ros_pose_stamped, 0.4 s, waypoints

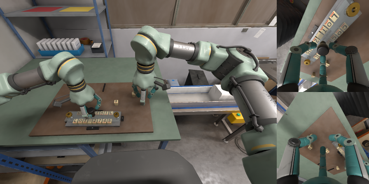R 435 -48 1064, 0 0 -100, -32 95 0, 38, tips 0 -27 146, 23 14 147, -23 13 147. L 427 203 1001, 0 0 -100, 44 90 0, 40, tips 0 27 147, 24 -14 147, -24 -14 147. Base. Head -3 45. Camera 108 -4 1430, 70 -4 -71, -6 -100 0
right_pose: {position: {x: 0.4353, y: -0.0482, z: 1.0643}, orientation: {x: 0.161, y: -0.987, z: 0.000, w: 0.000}}
right_gripper: {position: 0.0378}
right_thumb: {thumb_x: 0.0000, thumb_y: -0.0269, thumb_z: 0.1462}
right_index: {index_x: 0.0231, index_y: 0.0137, index_z: 0.1466}
right_middle: {middle_x: -0.0233, middle_y: 0.0135, middle_z: 0.1470}
left_pose: {position: {x: 0.4267, y: 0.2035, z: 1.0008}, orientation: {x: 0.225, y: 0.974, z: 0.000, w: 0.001}}
left_gripper: {position: 0.0396}
left_thumb: {thumb_x: 0.0000, thumb_y: 0.0274, thumb_z: 0.1467}
left_index: {index_x: 0.0243, index_y: -0.0140, index_z: 0.1470}
left_middle: {middle_x: -0.0243, middle_y: -0.0138, middle_z: 0.1468}
base: {forward: 0.0000, left: 0.0000, turn_left: 0.000}
head: {pan: -0.060, tilt: 0.782}

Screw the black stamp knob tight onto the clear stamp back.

right_pose: {position: {x: 0.4352, y: -0.0481, z: 1.0643}, orientation: {x: 0.161, y: -0.987, z: 0.000, w: 0.000}}
right_gripper: {position: 0.0379}
right_thumb: {thumb_x: 0.0000, thumb_y: -0.0262, thumb_z: 0.1463}
right_index: {index_x: 0.0232, index_y: 0.0139, index_z: 0.1466}
right_middle: {middle_x: -0.0233, middle_y: 0.0138, middle_z: 0.1470}
left_pose: {position: {x: 0.4264, y: 0.2036, z: 1.0004}, orientation: {x: -0.142, y: 0.990, z: 0.000, w: 0.000}}
left_gripper: {position: 0.0263}
left_thumb: {thumb_x: 0.0000, thumb_y: 0.0205, thumb_z: 0.1467}
left_index: {index_x: 0.0172, index_y: -0.0099, index_z: 0.1470}
left_middle: {middle_x: -0.0180, middle_y: -0.0101, middle_z: 0.1468}
base: {forward: 0.0001, left: 0.0000, turn_left: 0.000}
